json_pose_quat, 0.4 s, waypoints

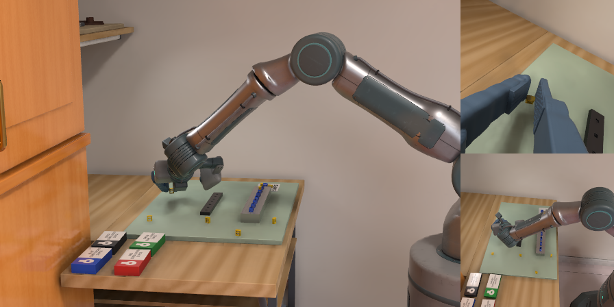R 806 -61 51, 55 -67 -50, -78 -63 -1, 12. Base. Camera -192 1583 536, 44 -87 -21, -89 -45 -1
{"arm": {"position": [0.806, -0.061, 0.051], "rotation": [0.212, 0.780, -0.373, 0.454], "gripper": 0.012}, "base": [0.000, 0.000, 0.000]}

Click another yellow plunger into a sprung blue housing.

{"arm": {"position": [0.789, -0.066, 0.061], "rotation": [0.145, 0.725, -0.532, 0.412], "gripper": 0.009}}
